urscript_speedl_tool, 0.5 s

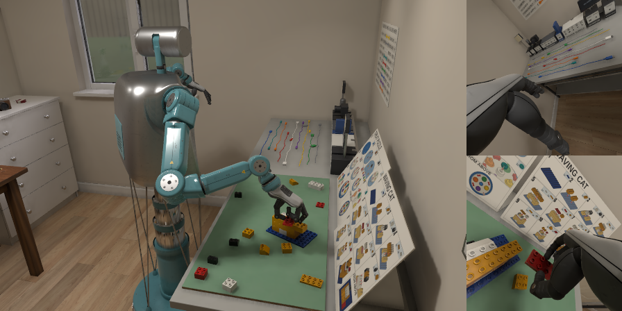R 165 664 997, 0 100 -2, 91 0 -42, 16, tips 17 25 107, 18 66 108, 7 44 63. L -206 505 1975, 0 100 0, -91 0 -42, 96, tips 15 12 123, 21 -106 124, 4 -106 125. Base. Camera 781, -1 39 92, 100 3 0

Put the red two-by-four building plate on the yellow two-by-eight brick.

speedl(in_tool([0.087, -0.037, -0.011, 0.00, 0.01, -1.34]), a=5) # right
rq_move(252) # right
set_thumb([0.000, 0.000, 0.000]) # right
set_index([0.000, 0.000, 0.000]) # right
set_middle([0.000, 0.000, 0.000]) # right
speedl(in_tool([0.000, 0.000, 0.000, 0.00, 0.00, 0.00]), a=5) # left
rq_move(0) # left
set_thumb([0.000, 0.000, 0.000]) # left
set_index([0.000, 0.000, 0.000]) # left
set_middle([0.000, 0.000, 0.000]) # left
set_base([0.000, 0.000, 0.000])
